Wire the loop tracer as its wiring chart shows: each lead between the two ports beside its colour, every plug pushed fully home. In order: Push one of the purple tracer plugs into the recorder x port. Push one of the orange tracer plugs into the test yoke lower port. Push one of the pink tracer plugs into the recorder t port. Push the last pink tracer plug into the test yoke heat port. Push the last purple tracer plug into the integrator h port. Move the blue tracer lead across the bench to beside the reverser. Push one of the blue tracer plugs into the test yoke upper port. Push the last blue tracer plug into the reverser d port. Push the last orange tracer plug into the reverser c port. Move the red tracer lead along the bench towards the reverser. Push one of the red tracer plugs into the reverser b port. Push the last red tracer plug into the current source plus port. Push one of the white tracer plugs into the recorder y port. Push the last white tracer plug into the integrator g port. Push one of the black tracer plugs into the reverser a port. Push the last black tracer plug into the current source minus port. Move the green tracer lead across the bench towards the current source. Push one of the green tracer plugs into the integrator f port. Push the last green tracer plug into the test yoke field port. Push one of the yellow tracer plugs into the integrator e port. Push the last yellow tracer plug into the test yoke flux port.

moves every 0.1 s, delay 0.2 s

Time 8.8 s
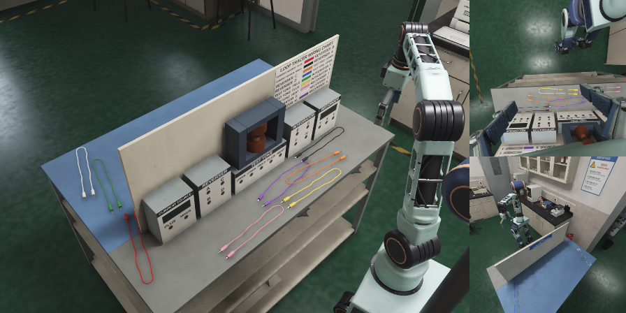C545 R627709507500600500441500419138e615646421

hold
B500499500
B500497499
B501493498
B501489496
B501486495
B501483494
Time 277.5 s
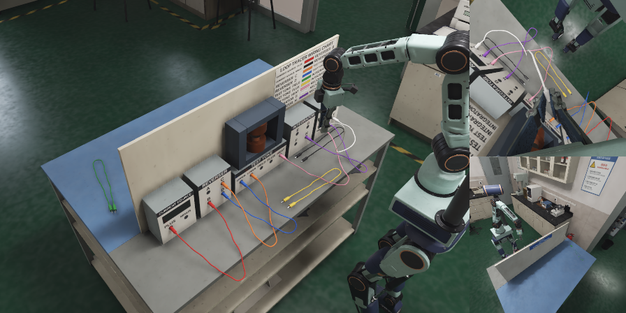C545 R587744535501600500523500403011e652641488

R524506522500524500500
R522511522501524502500
R518516522502523505500
R514521521503522507500
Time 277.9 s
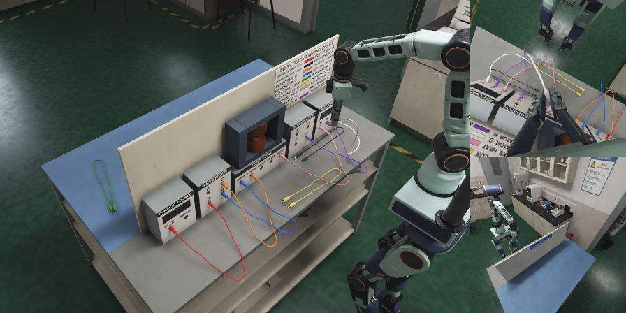C545 R598744543503600499486499401011e656640489

R510525520505521510500
R506530519506520511500
R502533518508519512500
R497537520509518512500
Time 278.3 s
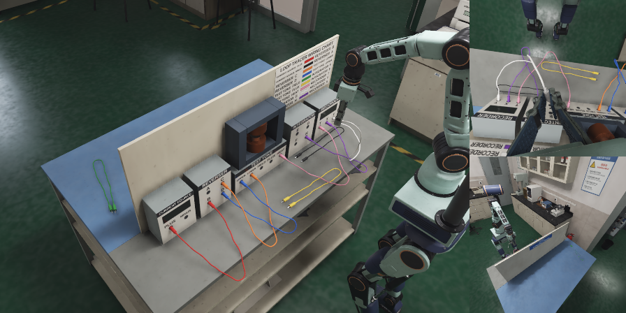C545 R605753553493600503454500411011e658640491

R492540522510515511500
R487541524509512509500
R484543526507509506500
R482538525504505504500
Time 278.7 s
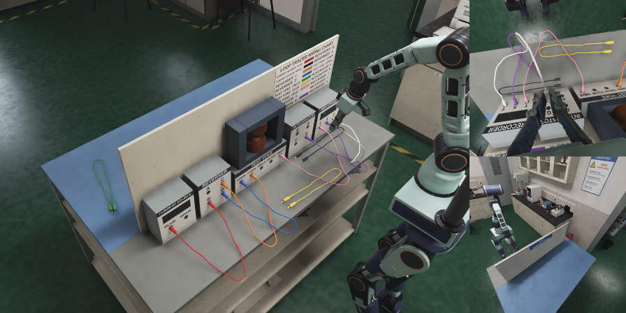C545 R604769561479596519432500426011e653642494

R481530523503502503500
R482521519
R484514515501500501500
R488507511e488509507
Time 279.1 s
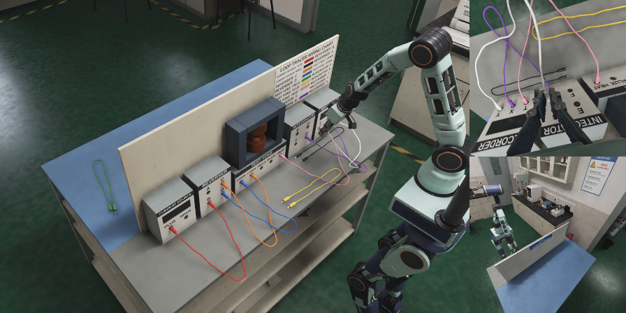C545 R597785572475593528425500434011e641650507

R494502504
R498500500
hold
hold
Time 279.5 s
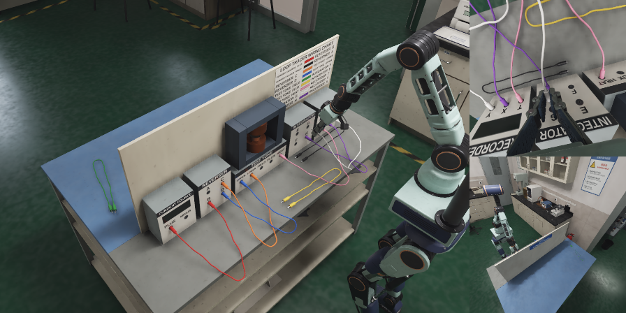C545 R592789577475593528425500434011e636654512

hold
R497500503
R495500506
R494500507
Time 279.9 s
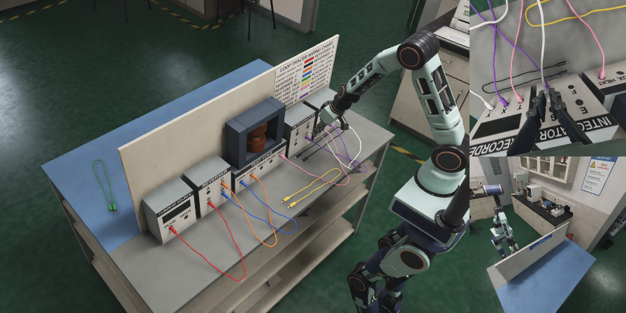C545 R592789577475592529425500434011e637654512

R493499507
R493500507
R492500508
R493500508
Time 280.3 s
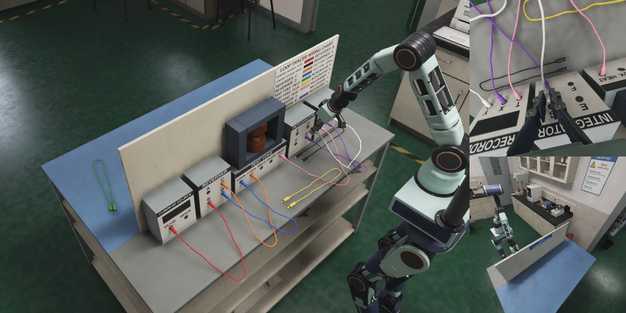C545 R590789579475593528425500433011e634655512

R492499509
R490501510
R491501509
R490501511
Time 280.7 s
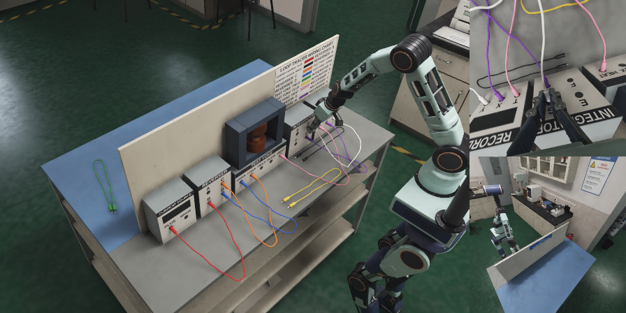C545 R587789582475593528425500434011e632657513

R490501510
R490501511
R490501510
R493501507
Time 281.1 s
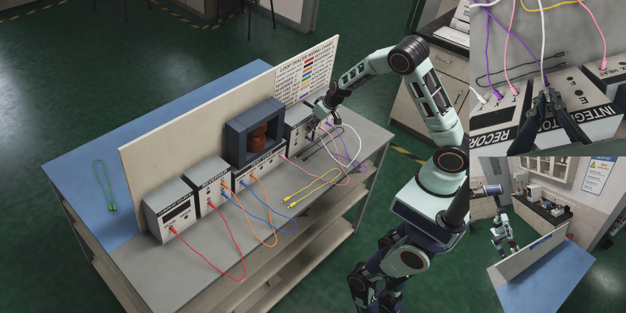C545 R586788583476593527425500433011e630658513

R496501503
R498501501
R499501500
R499501500
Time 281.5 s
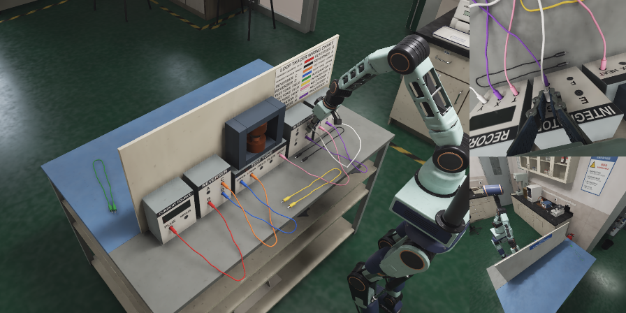C545 R586789583475593528425500434011e631658513

hold
hold
R499501500500500500514
hold
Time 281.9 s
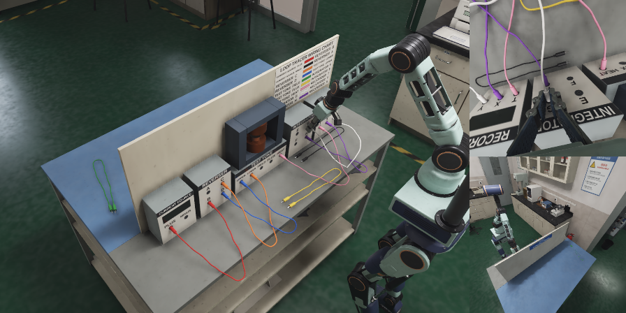C545 R586789583475593528425500434011e632657513

hold
hold
R501493499
R503482497500499500500
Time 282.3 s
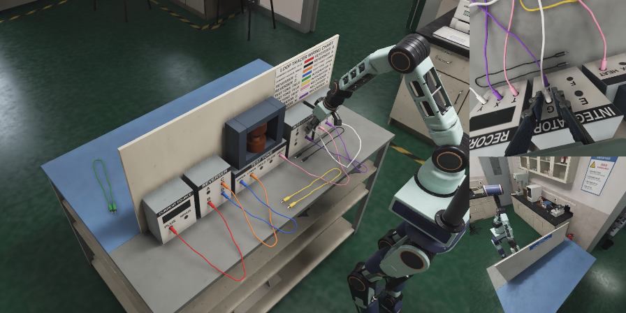C545 R586789583475593528425500433024e631657513

R506475492499494500500
R507476486498486498500
R506483484498480497500
R503492484498476497500
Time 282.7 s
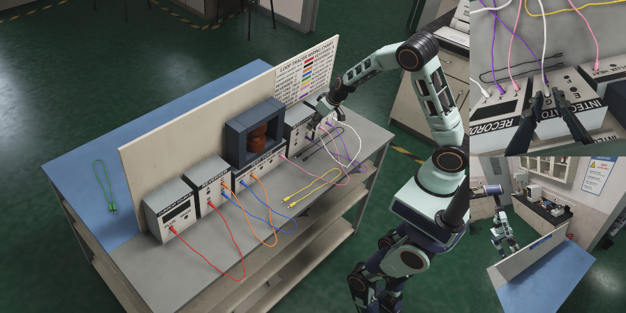C545 R588781580473593526430500429025e635653510

R500500487498474496500
R496504490498473496500e500505511
R494505491498473496500
R494505491498473495500
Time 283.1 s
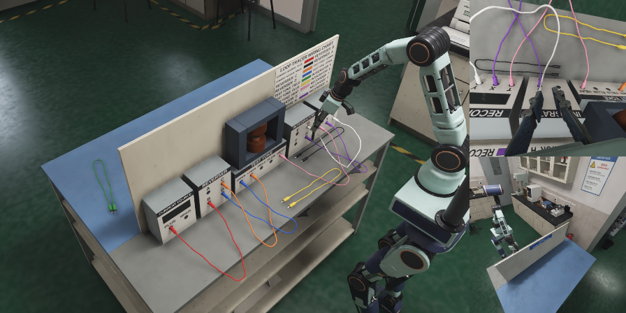C545 R589778574471595513460501408025e642650511

R495505492499474495500
R494507492500474496500
R494507493500474496500
R494508493500473496500
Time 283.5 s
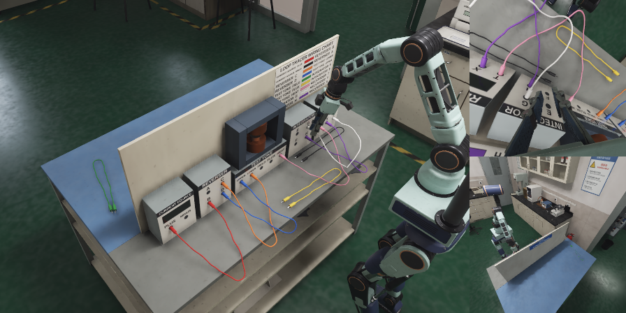C545 R586780570476597501499500400025e640653515

R494508493501474496500
R495508493502474496500
R494510492502474496500
R494515492502475496500
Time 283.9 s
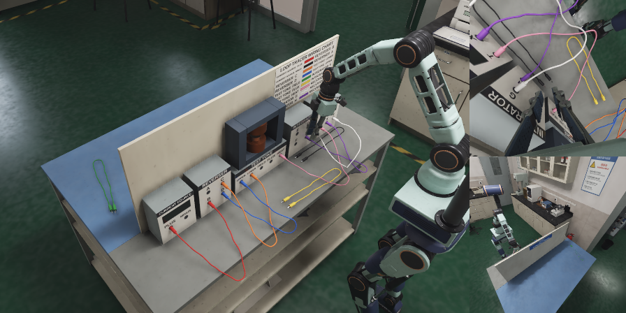C545 R584784567483598493539500408025e637657520

R495524494502480497500
R498535496502489499500
R499537499501496500500e486518511
R500531500e488516509
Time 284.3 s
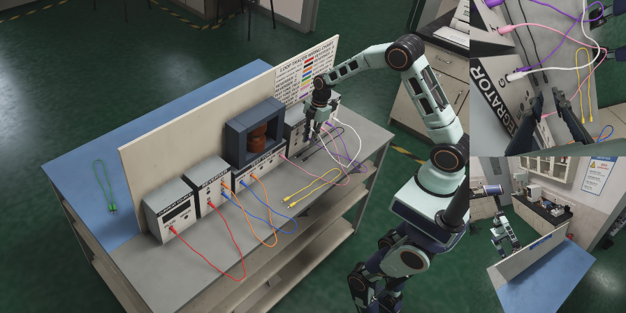C545 R582792564491599491566500425025e633662523

R500520500e493510507
R500509500e497504503
hold
hold
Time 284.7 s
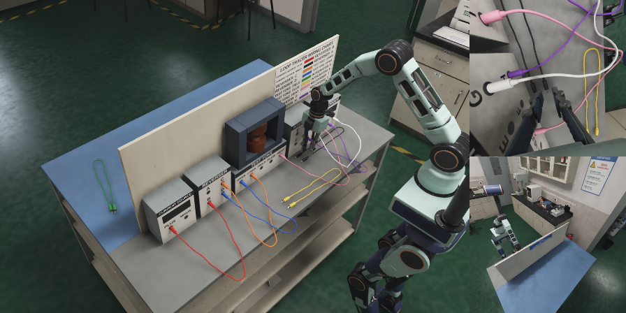C545 R582804564491599492568500426025e628668527

R499506501
R499513503
R499517503
R499518502
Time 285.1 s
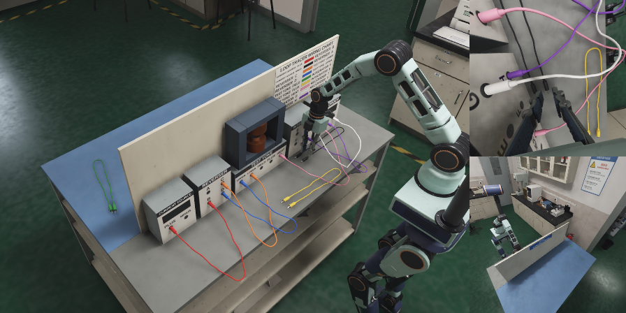C545 R581806565491599492567500426025e627669527

R499519501
R499516501
R500512500
R500509500
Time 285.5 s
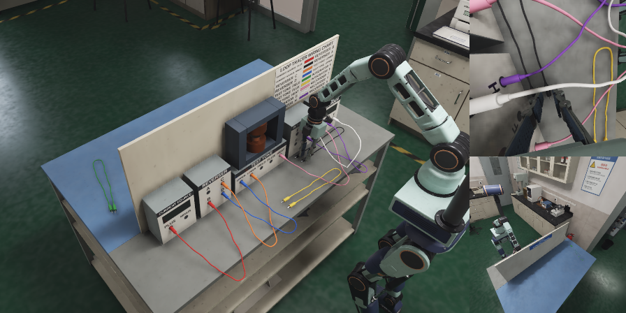C545 R581813566491599492567500426025e625675531

R500506500
hold
R500503500
hold
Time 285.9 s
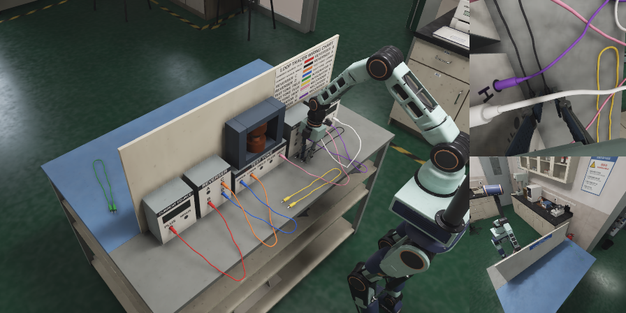C545 R581816566491599492567500426025e624677532

hold
R500503500500500500490
R500503500500500500490
R500503500500500500490
R500502500500500500492
R500502500500500500493
R500502500500500500494
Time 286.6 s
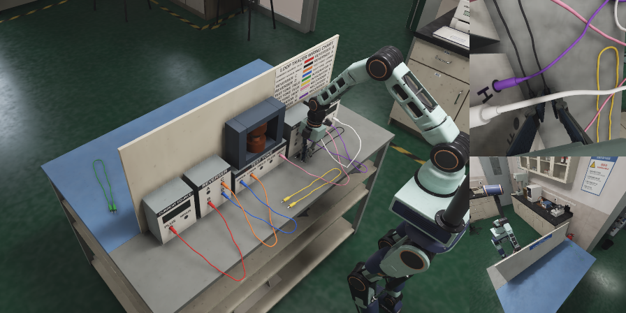C545 R581816566491599492567500426015e624677532

R500502500500500500494
R500502500500500500494
R499499499
R498494497
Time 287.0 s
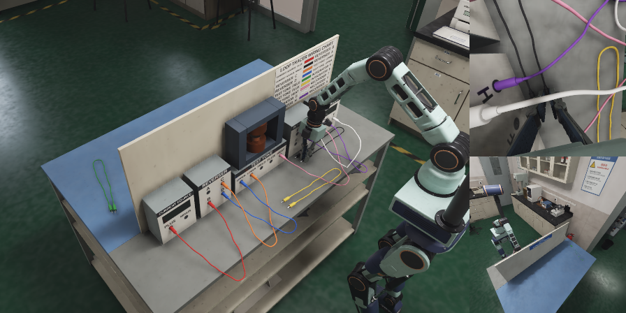C545 R581816566491599492567500426011e623677532

R494483493
R488470487
R485457485
R487447486499501500500
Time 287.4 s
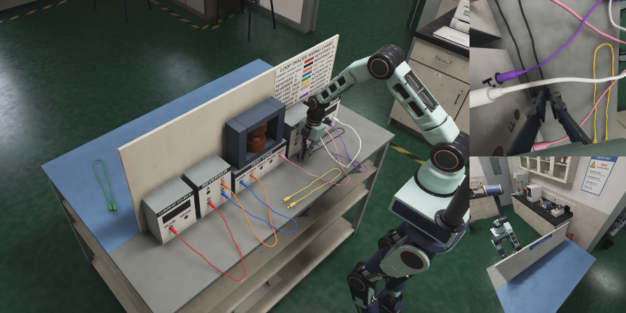C545 R579812564491599492567500426011e624675530

R491441490498501501500e515471475
R495438496498502502500
R497439499497503502500
R498439501496503503500
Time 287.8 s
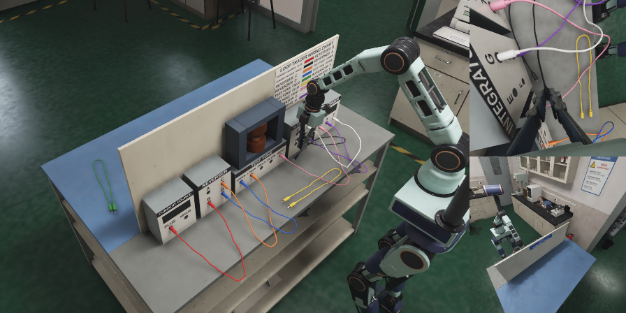C545 R574788558489599491566501425011e629663520

R497437501496504504500
R496436501495506505500
R495438501494507506500
R495438501494507507500
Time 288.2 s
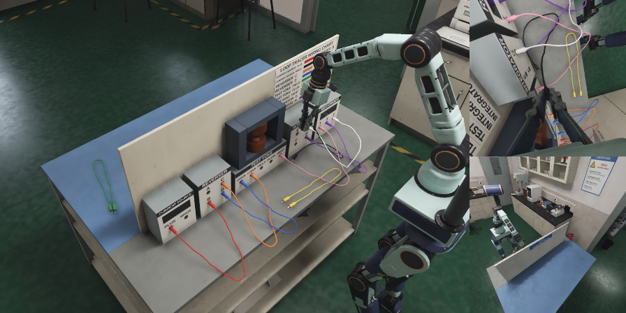C545 R573761558483598488562501421011e639653513

R495437501494507508500
R495437500494508509500
R495439501494509509500
R496439501494508509500
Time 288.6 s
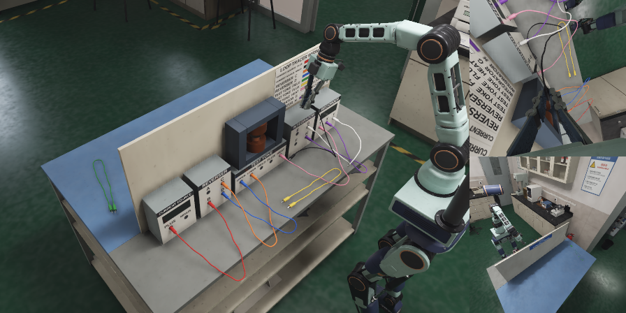C545 R571733559471594483552500415011e649647509

R497439501495508510500
R497439501495509510500
R497438502496509509500
R497440502497508509500
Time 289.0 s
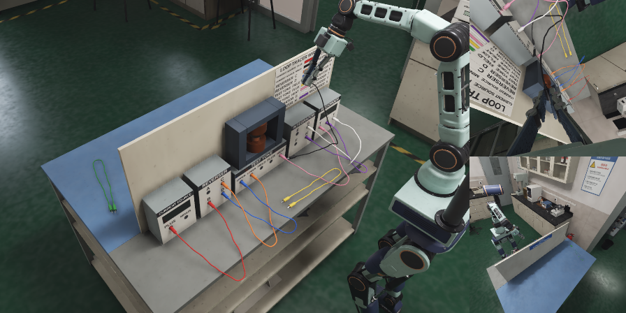C545 R569707559455587481540500409011e656644505

R498440502497508508500
R500439502497507507500
R499439501498507506500
R499440499499507505500
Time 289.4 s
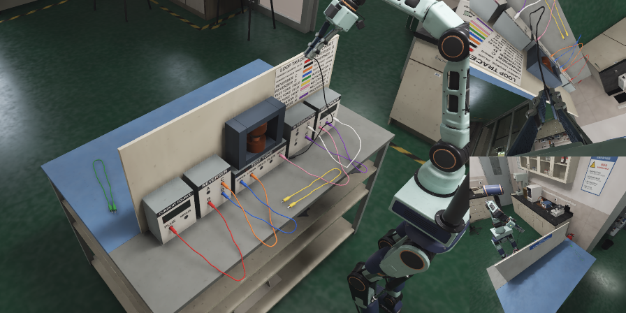C545 R569679560443580483528500404011e660642503

R500443495499506503500
R500447491499506502500
R499457486499505501500
R499469481500504500500
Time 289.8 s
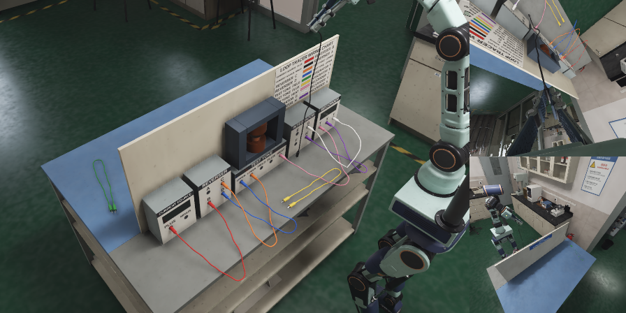C545 R569654558437577488519500402011e659642504

R499481476500504499500
R499492471500504498500
R499497466500503497500
R498499464500502496500
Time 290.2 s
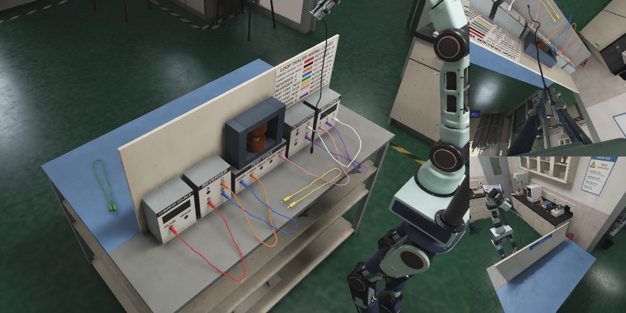C545 R569642549437577493512500401011e658643504

R496500464500502495500
R494500464500501495500
R492499465501501495500
R490499468500501496500
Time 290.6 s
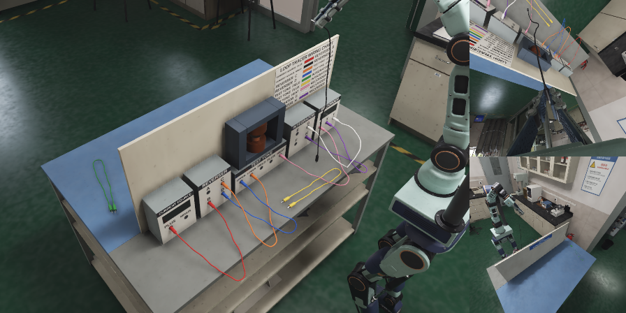C545 R567642534442581495508500400011e662640495

R489500471500501497500
R488501475500501497500
R489500479500502498500
R489500483499502499500
